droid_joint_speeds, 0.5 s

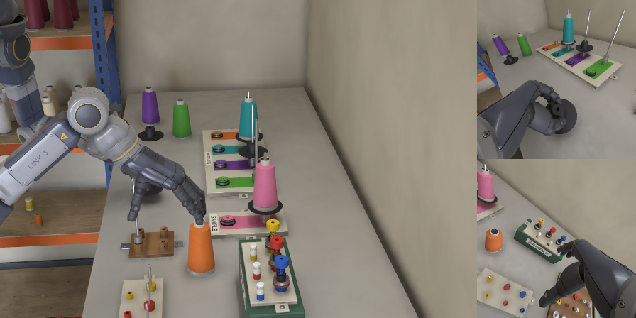R joints 74 65 -52 100 60 -92 7, 478 -406 1087, 0 0 -100, 100 -1 0, 96, tips 15 -12 123, 21 106 124, 4 106 125, -13 107 122, -28 104 102. L joints 64 19 -115 116 -30 -103 124, 408 134 891, 47 -18 -87, -36 -93 0, 26, tips 15 -26 124, 24 -66 125, 7 -68 125, -10 -40 59, -21 -40 54. Torso joints 620. Base. Camera 530 -1515 1693, 6 91 -41, 100 -8 -1

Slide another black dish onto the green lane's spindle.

[0.00, 0.00, 0.00, 0.00, 0.00, 0.00, 0.00, 0.00, 0.000, 0.000, 0.000, 0.000, 0.000, 0.000, 0.000, 0.000, 0.000, 0.000, 0.000, 0.000, 0.000, 0.000, 0.000, -0.84, 0.22, 1.29, 0.01, 0.42, 0.05, -0.67, 0.89, 0.000, 0.000, 0.000, 0.000, 0.000, 0.000, 0.000, 0.000, 0.000, -0.001, -0.002, -0.002, -0.001, -0.004, -0.006, 0.000, 0.000, 0.000, 0.000]
